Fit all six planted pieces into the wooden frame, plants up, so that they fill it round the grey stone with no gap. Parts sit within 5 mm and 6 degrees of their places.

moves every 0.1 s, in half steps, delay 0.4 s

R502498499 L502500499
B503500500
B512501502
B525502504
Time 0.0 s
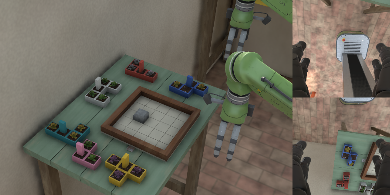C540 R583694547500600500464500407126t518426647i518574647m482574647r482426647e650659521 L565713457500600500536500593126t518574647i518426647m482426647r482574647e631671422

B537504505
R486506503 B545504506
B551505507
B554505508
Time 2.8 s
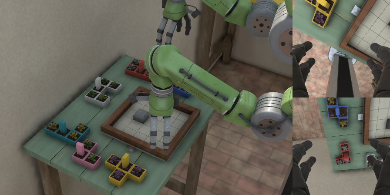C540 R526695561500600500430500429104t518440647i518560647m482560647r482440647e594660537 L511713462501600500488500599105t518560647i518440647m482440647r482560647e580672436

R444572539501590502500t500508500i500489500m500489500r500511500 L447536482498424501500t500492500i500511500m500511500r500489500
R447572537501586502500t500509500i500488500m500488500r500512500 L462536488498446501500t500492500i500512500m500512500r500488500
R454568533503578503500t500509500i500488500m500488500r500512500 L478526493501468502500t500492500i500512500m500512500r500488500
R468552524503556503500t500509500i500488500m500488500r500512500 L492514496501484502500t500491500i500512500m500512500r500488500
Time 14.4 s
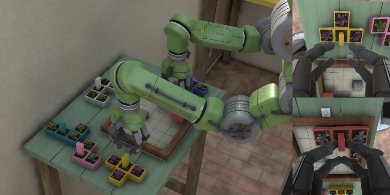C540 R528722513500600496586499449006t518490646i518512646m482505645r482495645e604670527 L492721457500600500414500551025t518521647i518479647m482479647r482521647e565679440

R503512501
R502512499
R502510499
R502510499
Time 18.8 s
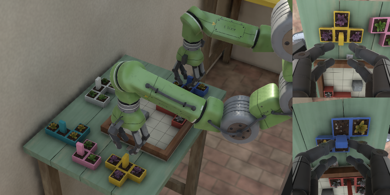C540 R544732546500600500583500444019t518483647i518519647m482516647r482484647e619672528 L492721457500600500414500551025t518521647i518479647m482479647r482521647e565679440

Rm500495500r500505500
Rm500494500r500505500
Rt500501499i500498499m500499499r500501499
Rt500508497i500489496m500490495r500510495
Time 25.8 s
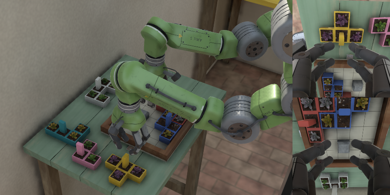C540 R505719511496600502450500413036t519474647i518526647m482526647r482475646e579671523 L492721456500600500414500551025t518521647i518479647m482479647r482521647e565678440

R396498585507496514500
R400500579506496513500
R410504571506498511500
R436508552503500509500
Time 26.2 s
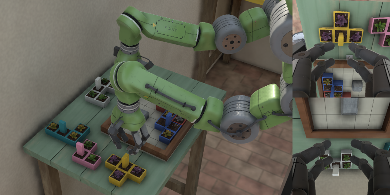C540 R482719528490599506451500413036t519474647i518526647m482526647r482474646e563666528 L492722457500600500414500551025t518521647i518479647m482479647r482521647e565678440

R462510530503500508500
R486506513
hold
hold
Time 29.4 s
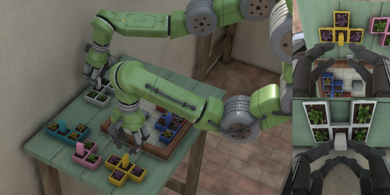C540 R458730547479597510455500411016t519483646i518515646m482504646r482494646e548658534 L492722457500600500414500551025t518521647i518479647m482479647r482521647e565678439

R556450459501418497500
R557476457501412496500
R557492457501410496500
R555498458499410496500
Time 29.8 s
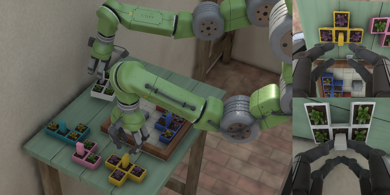C540 R465718542477597503487500401016t519483646i518515646m482504646r482494646e556662534 L492722457500600500414500551025t518521647i518479647m482479647r482521647e565679440

R557500457499410498500
R557498457501410497500
R557498457501412497500
R556498455501412497500
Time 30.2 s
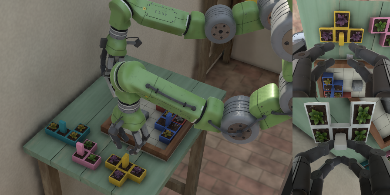C540 R476715532481598490548500412016t519483646i518515646m482504646r482494646e564664533 L492722457500600500414500551025t518521647i518479647m482479647r482521647e565679440

R556500455501412497500
R554498456501412497500
R555498458502412499500
R554498456502410499500
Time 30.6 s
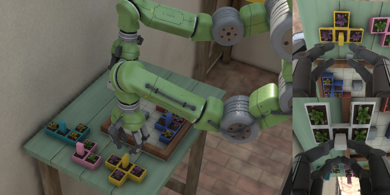C540 R488715523492598482591500458016t519483646i518515646m482504646r482494646e570664531 L492721457500600500414500551025t518521647i518479647m482479647r482521647e565679440

R556500455502410499500
R556498455502412499500
R556498455502412499500
R549498460500420500500
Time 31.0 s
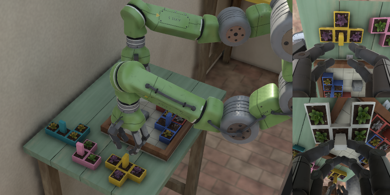C540 R499715514504598482598500521016t519483646i518515646m482504646r482494646e574662528 L492722457500600500414500551025t518521647i518479647m482479647r482521647e565679440

R541498467500436500500
R529506479500456500500
R516518490500476500500
R508526497
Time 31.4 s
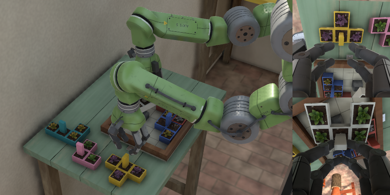C540 R510715505513598489568499574016t519483646i518515646m482504646r482494646e578659524 L492722456500600500414500551025t518521647i518479647m482479647r482521647e565679440

R504524499
R502516499
hold
hold
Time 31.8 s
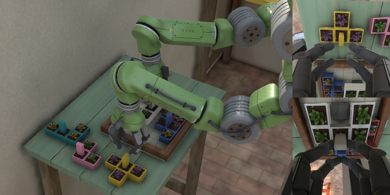C540 R514719502515598492551499586016t519483646i518515646m482504646r482494646e580660522 L492722456500600500414500551025t518521647i518479647m482479647r482521647e565679440

R503498501
hold
hold
R503498501
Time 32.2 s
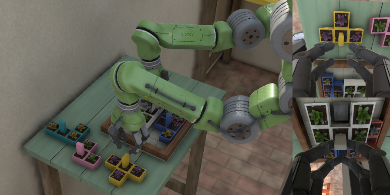C540 R514721502515598492551499586016t519483646i518515646m482504646r482494646e581661522 L492722457500600500414500551025t518521647i518479647m482479647r482521647e565679440

R505502502501498502500
R506506504
R505508502499498503500
R504510501
R504510501
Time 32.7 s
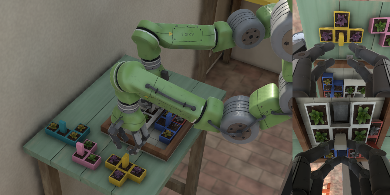C540 R514721502515599492551499586016t519483646i518515646m482504646r482494646e581661522 L492722457500600500414500551025t518521647i518479647m482479647r482521647e565679440

R503510501
R501510502
R502510499
R502508499
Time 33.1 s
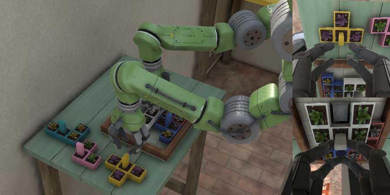C540 R515724502514599491550500587016t519483646i518515646m482504646r482494646e582663523 L492721457500600500414500551025t518521647i518479647m482479647r482521647e565679440

R503508501
R503510501
R503510501
R502510499
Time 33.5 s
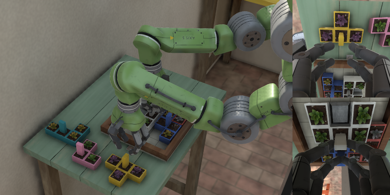C540 R515726502515599491550500587016t519483646i518515646m482504646r482494646e582664523 L492722457500600500414500551025t518521647i518479647m482479647r482521647e565679440

R502508499
R503506501
hold
hold
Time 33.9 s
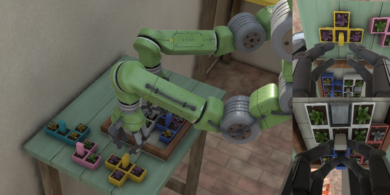C540 R515729502514599491550500587016t519483646i518515646m482504646r482494646e582665523 L492722457500600500414500551025t518521647i518479647m482479647r482521647e565679440

hold
Rt500508497i500487495m500487494r500513494 L504510499t500495500i500505500m500505500r500495500
R502498499t500499500i500499500m500499500r500501500 L504522499
Ri500501500m500501500r500499500 L504534499t500495500i500506500m500506500r500494500
Rt500499500i500502500m500501500r500499500 L504538501t500495500i500506500m500506500r500494500
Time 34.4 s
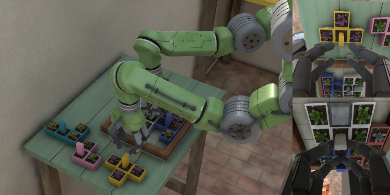C540 R515729502514599491550500587016t519483646i518515646m482504646r482494646e582665523 L492722456500600500414500551025t518521647i518479647m482479647r482521647e565679440

Rt500499500i500502500m500502499r500498499 L504534501t500495500i500506500m500506500r500494500
R503496501t500498500i500502500 L503522501t500497500i500506500m500506500r500494500
R503482501t500491500i500509500m500512500r500488500 L502510499t500501500i500503500m500506500r500494500
R502464506t500490500i500510500m500519500r500483500 Li500501500m500506500r500494500
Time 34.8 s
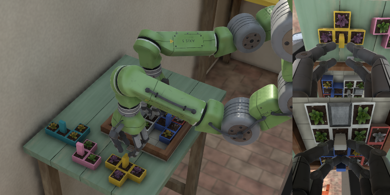C540 R515729502514599492550500587020t519481646i518517646m482506647r482492647e582665523 L492727456500600500414500551015t518516647i518484647m482484647r482516647e566681439

R502434525501500502500t500493500i500507500m500517500 Li500500499m500506499r500494499
R505408551503500501500t500499500i500502500r500490500 L503500501t500492497i500510496m500508496r500492496
R507398587503500503500t500503500 Lt500485494i500520491m500516491r500484491
R508404614504500505500e513462531 Lt500481491i500526486m500522486r500478486e498502501
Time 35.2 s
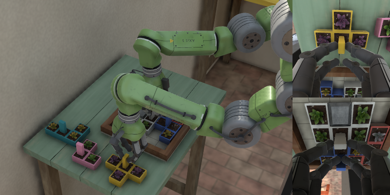C540 R515727502514599492550500587030t519476647i518522646m482512647r482487646e582664523 L492731456500600500414500551010t518514647i518488647m482491647r482509647e567682439

R508434633504500505500e510484535 Lt500482492
R508464639506500504500e506500534 Li500525487m500521488r500479488
R507486642506500506500e504502535
R507496642506500506500
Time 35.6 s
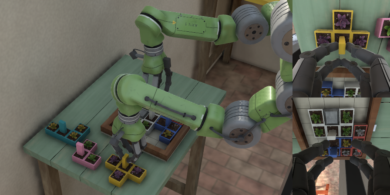C540 R515709515511599493550501587037t519473647i518526646m482526647r482474646e585656527 L493731456500600500414500551007t518512646i518490646m482495646r482506646e567682439

R509500641506500506500
R510500638506500506500
R510498632506500506500
R508498620506500506500
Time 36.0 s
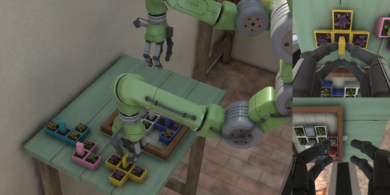C540 R516702544506600495550501587036t519474647i518526646m482526647r482474646e586656535 L493731456500600500414500551006t518512646i518490646m482495645r482505645e567683439

R507500587
R504500554503500503500
R502498525
R502498506
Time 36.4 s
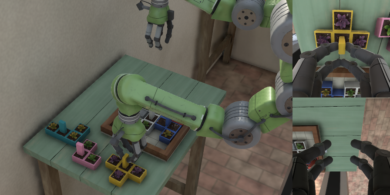C540 R517702571502600498550500586036t519474647i518526646m482526647r482474646e585655543 L493731456500600500414500551006t518512646i518490646m482495645r482505645e567683439

hold
hold
hold
hold
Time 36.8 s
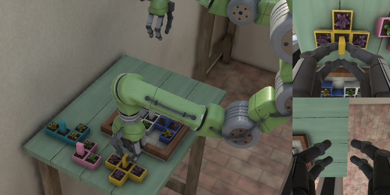C540 R517702582500600499550500587036t519474647i518526646m482526647r482474646e584655546 L493731456500600500414500551006t518512646i518490646m482495645r482505645e567683439

L502498499
R502500499 L504496499
hold
hold
R502498499
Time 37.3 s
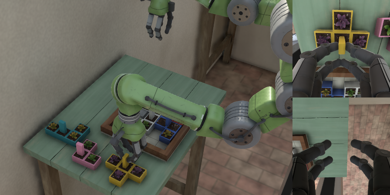C540 R518702581500600500550500586036t519474647i518526646m482526647r482474646e584655545 L493731456500600500414500551006t518512646i518490646m482495645r482505645e567683439

hold
L502490499
L502474499
L503452501500490500500
L504432505500478500500
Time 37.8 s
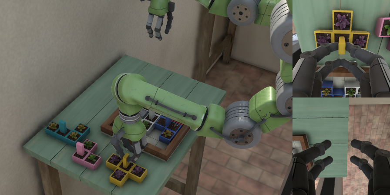C540 R517702581500600500550500586036t519474647i518526646m482526647r482474646e584655545 L493731456500600500414500551006t518512646i518490646m482495645r482505645e567683439

L508434510500458500500
L512456515498436501500
L514480516497422499500
L515494518499416498500
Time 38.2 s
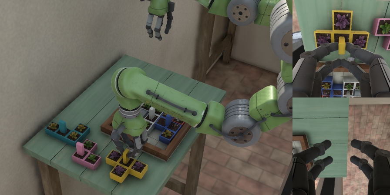C540 R517702581501600500550500586036t519474647i518526646m482526647r482474646e584655545 L493722457500600500411500545006t518512646i518490646m482495645r482505645e566680439

L515498518500414500500
L515498520498414501500
L515500520497414499500
L515500518499412498500
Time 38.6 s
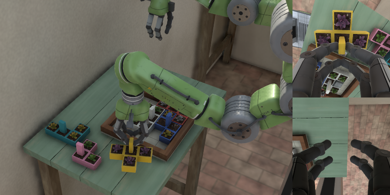C540 R518702581500600500550500586036t519474647i518526646m482526647r482474646e584655545 L496717460500600499400500494006t518512646i518490646m482495645r482505645e565680440

L515498518500414500500
L517498517500414500500
L517498517499414498500
L515500518499412498500
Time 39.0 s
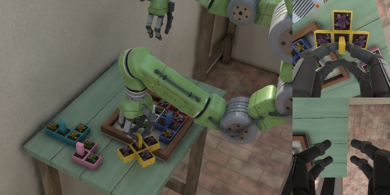C540 R517702581500600500550500586036t519474647i518526646m482526647r482474646e584655545 L498717464501600498423500437006t518512646i518490646m482495645r482505645e566681441

L515498518500412500500
L515498518500414500500
L515498518501414497500
L515500518501412497500
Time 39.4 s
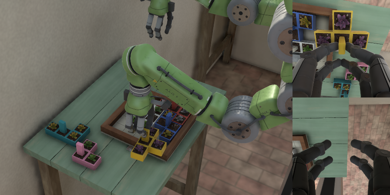C540 R518702581500600500550500586036t519474647i518526646m482526647r482474646e584655545 L501717468502600499475499403006t518512646i518490646m482495645r482505645e567680442

L517500517500412500500
L515498518500414500500
L514498516502422499500
L513498512502434499500
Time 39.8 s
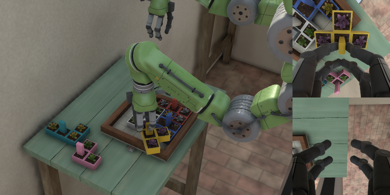C540 R517702581500600500550500586036t519474647i518526646m482526647r482474646e584655545 L504717472503600500536499407006t518512646i518490646m482495645r482505645e568680442

L509504507502454499500
L506516504500478500500
L503522501500492500500
L502522499
